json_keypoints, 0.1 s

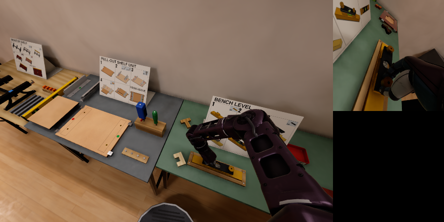R 410 -167 884, 0 -1 -100, -52 -85 0, 18, tips 13 24 104, 20 53 105, 5 56 105, -8 36 47, -18 35 43. Base. Camera 129 8 1585, 64 8 -77, 13 -99 0
{"arm": {"points": [409.8, -166.7, 1004.2, 419.8, -151.1, 884.1, 399.8, -183.6, 884.3], "thumb": [13.3, 23.5, 103.9], "index": [20.0, 53.1, 105.2], "middle": [5.0, 55.7, 105.5], "ring": [-8.1, 36.1, 46.7], "little": [-18.1, 34.8, 42.6]}, "base": [0.0, 0.0, 0.000]}

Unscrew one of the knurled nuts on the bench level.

{"arm": {"points": [408.1, -164.0, 1004.6, 410.4, -152.7, 884.6, 406.0, -176.3, 884.7], "thumb": [12.4, 29.5, 102.9], "index": [19.0, 51.1, 104.2], "middle": [5.0, 52.7, 104.5], "ring": [-8.2, 36.2, 46.4], "little": [-17.9, 34.8, 42.6]}, "base": [-0.1, -0.2, 0.000]}
